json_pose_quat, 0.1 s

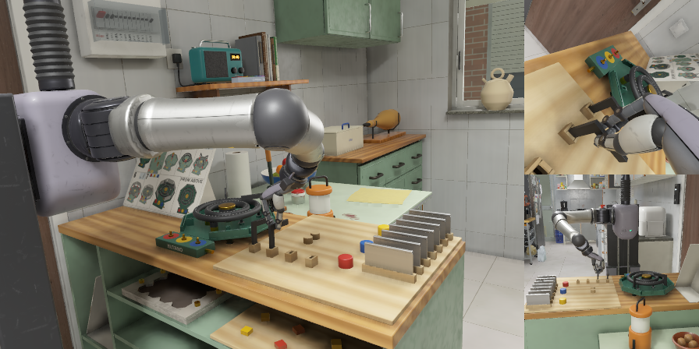R 411 -203 82, 0 0 -100, -2 100 0, 3, tips 13 31 106, 21 46 107, 6 46 106, -8 34 55. Base. Camera -287 -789 390, 74 65 -20, 65 -76 -8
{"arm": {"position": [0.411, -0.203, 0.082], "rotation": [0.002, -0.008, 1.000, 0.001], "gripper": 0.003, "thumb": [0.013, 0.031, 0.106], "index": [0.021, 0.046, 0.107], "middle": [0.006, 0.046, 0.106], "ring": [-0.008, 0.034, 0.055]}, "base": [0.000, 0.000, 0.000]}

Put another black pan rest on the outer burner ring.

{"arm": {"position": [0.411, -0.202, 0.104], "rotation": [0.001, -0.010, 1.000, 0.001], "gripper": 0.000, "thumb": [0.014, 0.044, 0.100], "index": [0.019, 0.041, 0.104], "middle": [0.005, 0.043, 0.103], "ring": [-0.008, 0.034, 0.053]}}
